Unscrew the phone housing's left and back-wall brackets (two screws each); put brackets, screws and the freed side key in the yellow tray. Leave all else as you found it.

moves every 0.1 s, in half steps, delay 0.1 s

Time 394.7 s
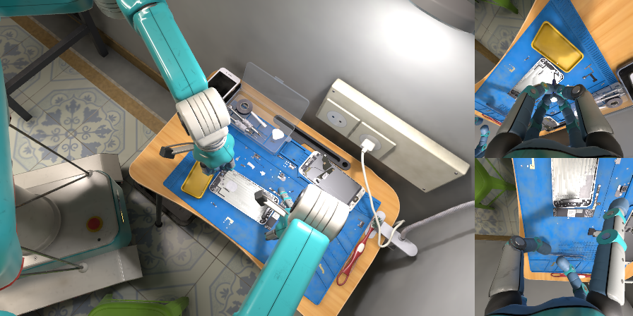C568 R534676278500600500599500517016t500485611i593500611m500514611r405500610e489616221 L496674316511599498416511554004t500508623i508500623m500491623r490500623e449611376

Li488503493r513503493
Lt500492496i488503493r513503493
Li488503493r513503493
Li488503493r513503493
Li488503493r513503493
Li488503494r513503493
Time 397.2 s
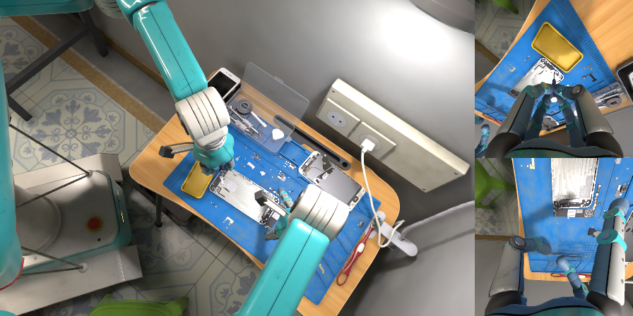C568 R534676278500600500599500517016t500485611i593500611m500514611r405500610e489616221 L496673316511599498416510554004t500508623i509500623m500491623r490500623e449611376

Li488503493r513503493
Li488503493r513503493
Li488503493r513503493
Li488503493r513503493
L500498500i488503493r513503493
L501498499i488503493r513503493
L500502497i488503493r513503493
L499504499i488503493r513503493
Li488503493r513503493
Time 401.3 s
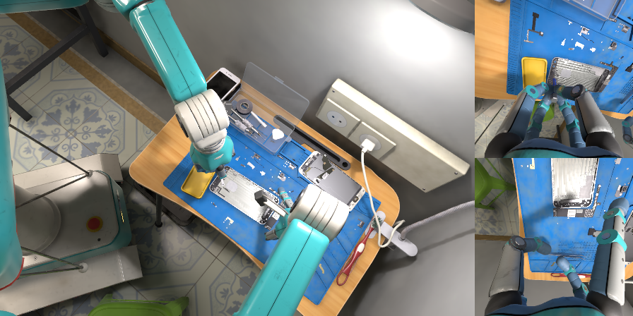C568 R534676278500600500599500517016t500485611i593500611m500514611r405500610e489616221 L495674315510599497584493554003t500508622i508500623m500492623r491500623e448606374

L501494501491414502500i484503491r517503490
L500488500i484503490r517503490
L497488500501524499500i484503491m500516491r516503491
L496490498509578498500t500493496i488502493m500512493r512503493
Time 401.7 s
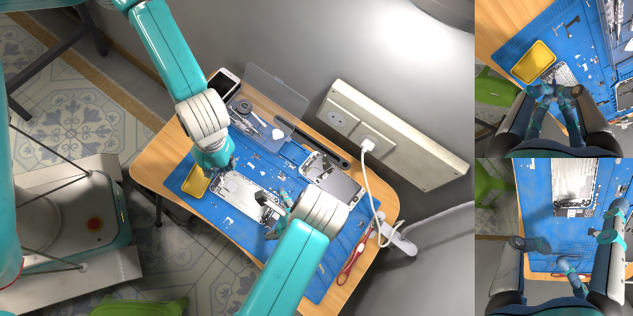C568 R534676278500600500599500517016t500485611i593500611m500514611r405500610e489616221 L496674315511599497538499592003t500508622i508500623m500492623r491500623e448604373

L494496500513606496500i488502493r513502493
L494498500513614496500t500492495i487503492m500514492r514503492
L496498501511616498500t500490495i485503492m500515491r516503491
L497496503511616498500t500489494i484503490m500517490r517503490
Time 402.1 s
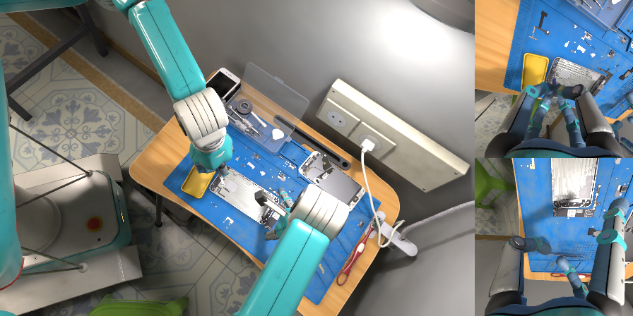C568 R534676278500600500599500517016t500485611i593500611m500514611r405500610e489616221 L495673315510599497588492547004t500509623i508500623m500491623r490500623e448606374

L496496501512616495500i484503490r518503489
L496498501512614495500i484503490r518503490
L498498504513614496500i484503491r518503490
L498498504513616496500i484503491r517503490e500500500
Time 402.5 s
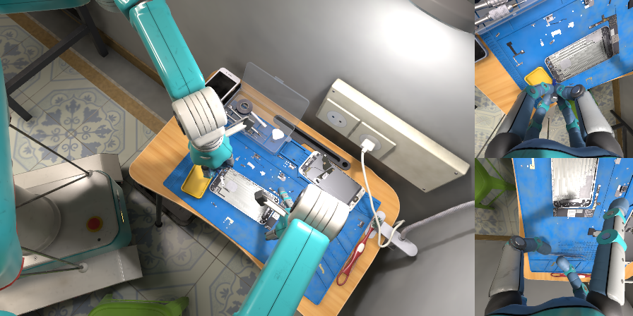C568 R534676278500600500599500517016t500485611i593500611m500514611r405500610e489616221 L494673315510599497593490465003t500508623i508500623m500492623r490500623e448608375

L500496503511616498500i484503490m500517489r518503489
L500496503511616498500i484503490r517503489
L500498503513616496500i484503490r517503489
L500498503512616495500i484503490r517503490
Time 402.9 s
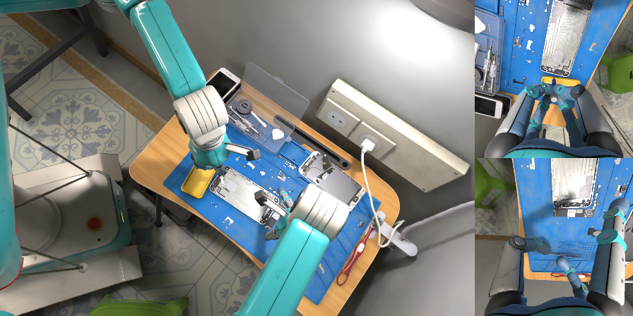C568 R534676278500600500599500517016t500485611i593500611m500514611r405500610e489616221 L494673316509600498534495406003t500508623i508500623m500492623r491500624e448608375

L503496503513614496500i484503490r517503490
L503498503513614496500i484503490r517503490
L501496499511616498500i484503490r517503490
L503496500511616498500i484503490r517503490
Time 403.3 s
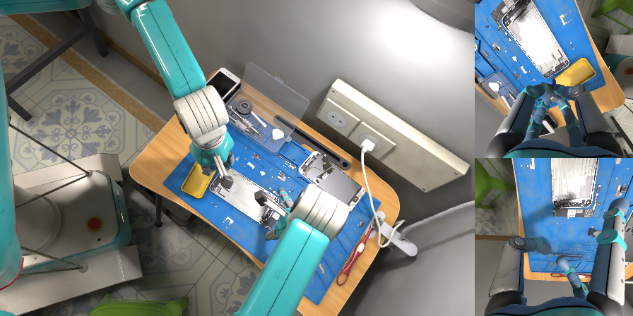C568 R534676278500600500599500517016t500485611i593500611m500514611r405500610e489616221 L495673316510599499452504412003t500508623i508500623m500492623r491500623e448609376

L503496500513616496500i484503490r517503490
L501498499513616496500i484503490r517503490
L500496497511616498500i484503490r517503490
L502496496511614498500i484503490r517503490
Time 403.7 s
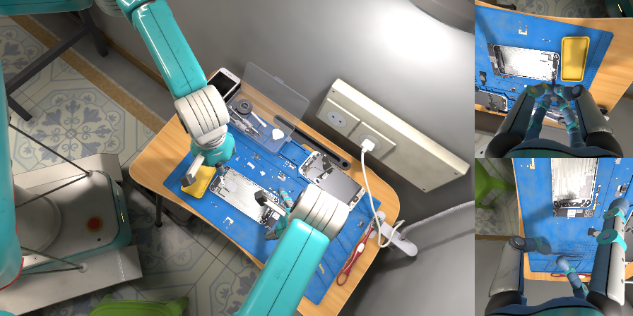C568 R534676278500600500599500517016t500485611i593500611m500514611r405500610e489616221 L496673316511599499403510479003t500508623i508500623m500492623r491500623e449611376

L501496499510598496500i484503490r517503490
L500498497507574496500i484503490r517503490
L499498499504542499500t500492495i487503492m500513492r514503492
L499498499503516500500t500493496i488502494m500512494r513502493
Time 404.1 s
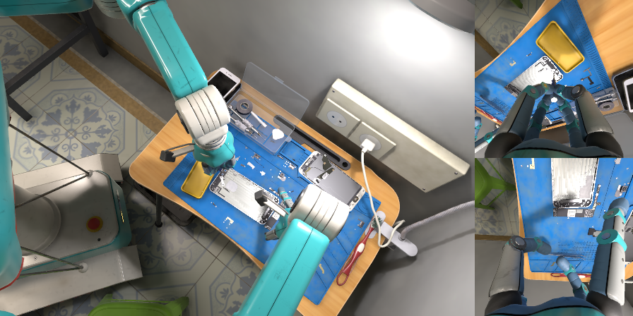C568 R534676278500600500599500517016t500485611i593500611m500514611r405500610e489616221 L496673316511599498413511547003t500508623i508500623m500492623r491500623e449611376

Lt500492496i488502494r513502494
Li488502493r513503493
Li488502493r513502493
Li488502493r513502493
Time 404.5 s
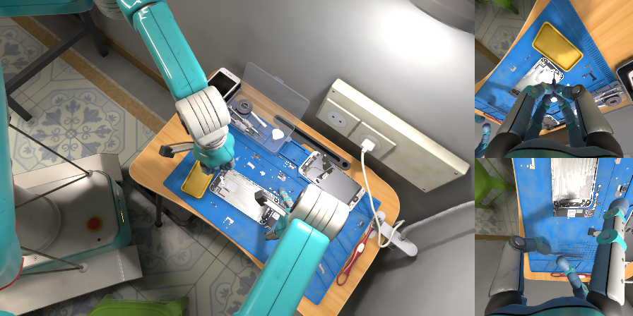C568 R534676278500600500599500517016t500485611i593500611m500514611r405500610e489616221 L496673316511599498416510554004t500508623i509500623m500491623r490500624e449612376

Li488502494r513502493
Li488502494m500512493r513502493
L500500500i488502494r513502493
L500504500i488502493r513502493
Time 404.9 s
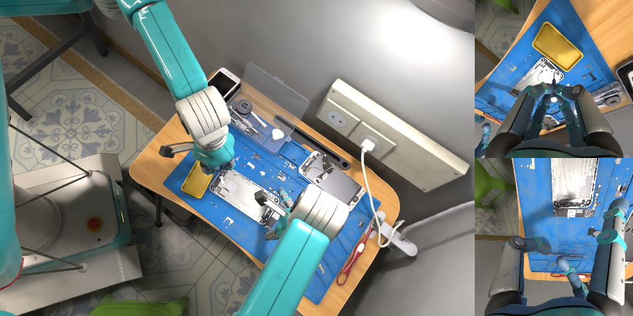C568 R534676278500600500599500517016t500485611i593500611m500514611r405500610e489616221 L496673316511599498416510554004t500508623i509500623m500491623r490500624e449612375

L500506500i488502493r513502493
L499502499i488502493r513502493
L499500499t500492495i488502493m500513493r514502492
Lt500491495i486503492m500514492r515503491
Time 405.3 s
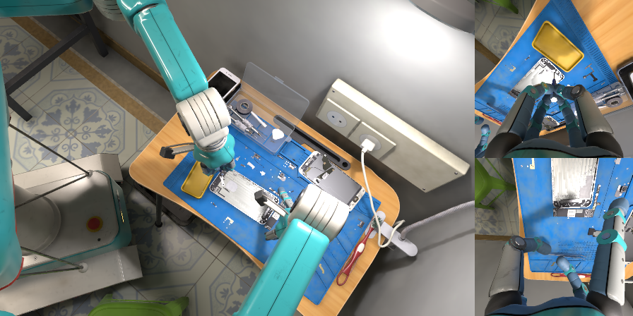C568 R534676278500600500599500517016t500485611i593500611m500514611r405500610e489616221 L496674316511599498416511554004t500508623i508500623m500491623r490500624e449612375

Lt500490494i484503491m500516490r517503490
Li483503490m500517489r518503489
Li483503490r518503489
Li484503490r517503490
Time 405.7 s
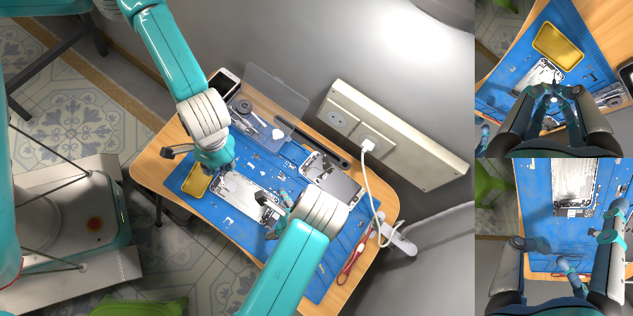C568 R534676278500600500599500517016t500485611i593500611m500514611r405500610e489616221 L496674316511599498416511554003t500508623i508500623m500492623r491500624e449612375

Li484503490r517503490
Li484503490r517503490
Lt500489494i484503490r518503489
Li484503490r518503489
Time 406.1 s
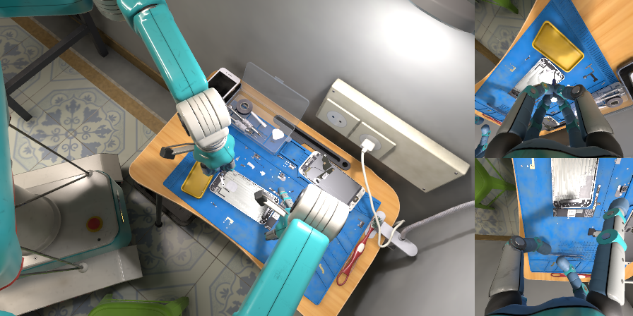C568 R534676278500600500599500517016t500485611i593500611m500514611r405500610e489616221 L496674316511599498416511554003t500508623i508500623m500492623r491500624e449612375

L499496501i484503490r518503489
L499492501i484503490r517503489
Lt500491495i486503492m500514492r515503491
L499496499t500492496i488502494m500511494r513502493
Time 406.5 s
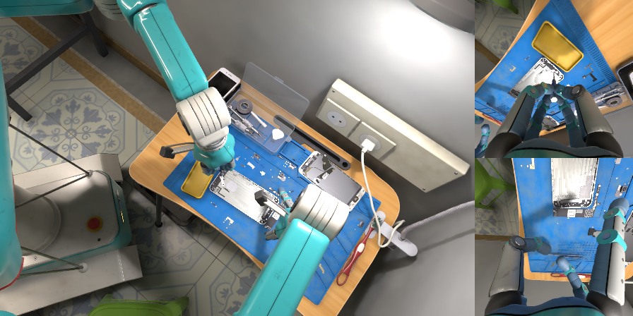C568 R534676278500600500599500517016t500485611i593500611m500514611r405500610e489616221 L496673316511599498416510554003t500508623i508500623m500492623r491500624e449612375

L499500499i488502494r513502493
L499502499i488502493r513502493
L500502500i488502493r513502493
Lt500492495i488502493r513502493
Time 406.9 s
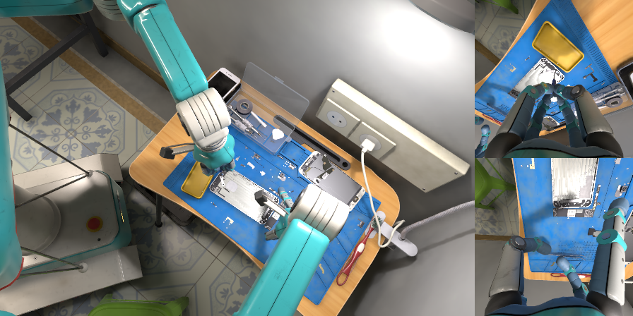C568 R534676278500600500599500517016t500485611i593500611m500514611r405500610e489616221 L496674316511599498416510554004t500508623i509500623m500491623r490500624e449612375

Li488502493r513502493
Li488502493r513502493
Li488502493r513502493
Li488502493r513502493
Li488502493r513502493
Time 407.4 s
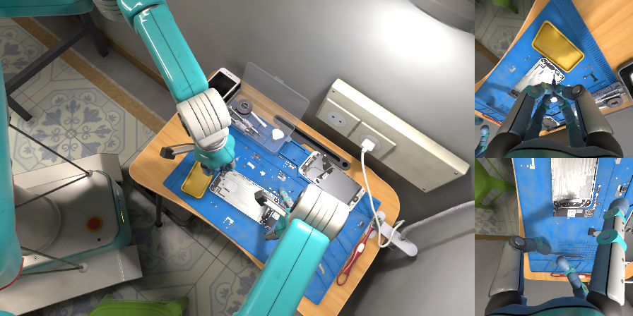C568 R534676278500600500599500517016t500485611i593500611m500514611r405500610e489616221 L496674316511599498416510554004t500508623i509500623m500491623r490500624e449612375

Li488502493r513502493
Li488502493r513502493
Li488502493m501512493r513502493
Li488502493r513502493
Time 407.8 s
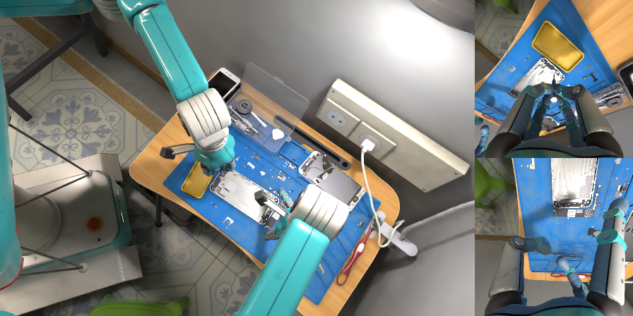C568 R534676278500600500599500517016t500485611i593500611m500514611r405500610e489616221 L496674316511599498416510554004t500508623i509500623m500491623r490500624e449612375

Li488502493r513502493
Li488502493r513502493
Li488502493r513502493
Li488502493r513502493
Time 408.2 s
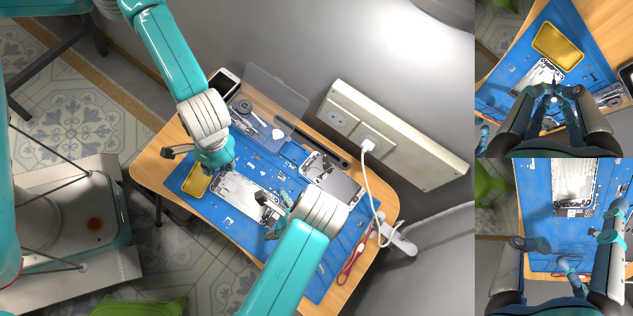C568 R534676278500600500599500517016t500485611i593500611m500514611r405500610e489616221 L496674316511599498416510554004t500508623i509500623m500491623r490500624e449612375

Li488502493r513502493
L497494500i488502493r513502493
L497490500i488502493r513502493
Li488502493r513502493
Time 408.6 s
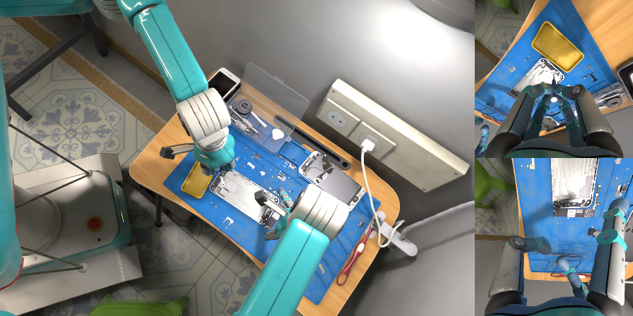C568 R534676278500600500599500517016t500485611i593500611m500514611r405500610e489616221 L496674316511599498416510554004t500508623i509500623m500491623r490500624e449612375

Li488502493r513502493
L499500499i488502493r513502493
L499504499i488502493r513502493
Li488502493r513502493
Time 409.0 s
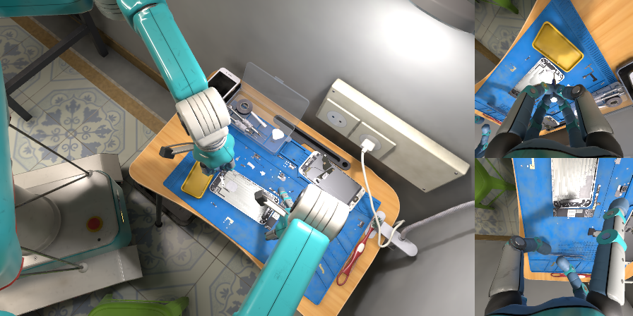C568 R534676278500600500599500517016t500485611i593500611m500514611r405500610e489616221 L496674316511599498416510554004t500508623i509500623m500491623r490500624e449612375

Li488502493r513502493
Li486502492m501514492r515502491
Lt500491495i485502492m501516491r516502491
Lt500490494i483502490m501517489r518502489
Li483502490m501517489r518502489
Li484502490r518502489
Li484502490m501517490r518502489
L500500500499496499500i484502490m501517490r518502489
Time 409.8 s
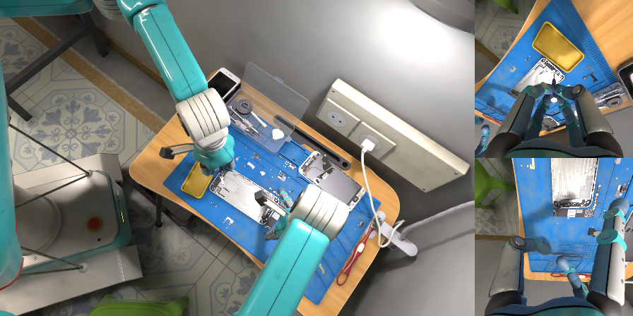C568 R534676278500600500599500517016t500485611i593500611m500514611r405500610e489616221 L496674316511599498416510554003t500508623i508500623m500492623r491500623e449612375

L499500501496456501500i484502490m501517490r518502489e500494500
L498500504491410502500i484502490m501517490r518502489
L497500503487386504500i484502490m501517490r518502489
L496500501487380504500i484502490r518502489
